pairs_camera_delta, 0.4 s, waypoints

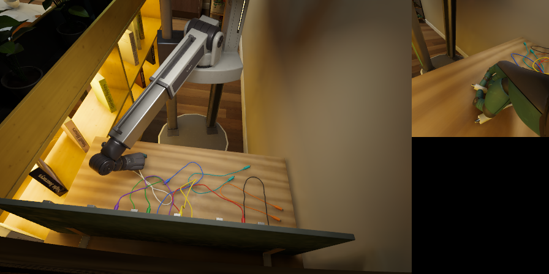R -332 115 990, -21 26 94, 94 -22 27, 0, tips 17 36 104, 20 57 102, 7 33 80, -8 30 72, -16 31 63. Base. Camera 899, 9 -58 -81

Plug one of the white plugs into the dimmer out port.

position x=+7 y=-33 z=-37 rotation rx=-7.4 ry=+6.7 rz=+8.4 grip=+1 thumb thumb_x=+1 thumb_y=+8 thumb_z=-6 index index_x=+1 index_y=-6 index_z=-3 middle middle_x=+0 middle_y=-1 middle_z=-6 ring ring_x=+0 ring_y=-2 ring_z=-6 little little_x=+0 little_y=-1 little_z=-4 | base forward=+0 left=+0 turn_left=+0.0
